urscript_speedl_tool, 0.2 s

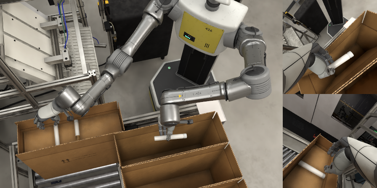R -418 1344 430, -11 98 -14, -96 -14 -22, 42, tips 14 22 134, 25 79 135, 6 80 135, -11 81 131. L 140 1314 373, 3 85 -52, 9 -52 -85, 15, tips 16 -33 134, 25 -64 135, 7 -64 135, -11 -63 132. Camera 2368, 1 91 40, 100 -1 0

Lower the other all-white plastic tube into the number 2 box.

speedl(in_tool([0.000, 0.000, 0.000, 0.00, 0.00, 0.00]), a=5) # right
rq_move(153) # right
set_thumb([0.000, 0.000, 0.000]) # right
set_index([0.000, 0.000, 0.000]) # right
set_middle([0.000, 0.000, 0.000]) # right
set_ring([0.000, 0.000, 0.000]) # right
speedl(in_tool([0.000, 0.000, 0.000, 0.00, 0.00, 0.00]), a=5) # left
rq_move(254) # left
set_thumb([0.000, 0.000, 0.000]) # left
set_index([0.000, 0.000, 0.000]) # left
set_middle([0.000, 0.000, 0.000]) # left
set_ring([-0.001, 0.005, -0.003]) # left
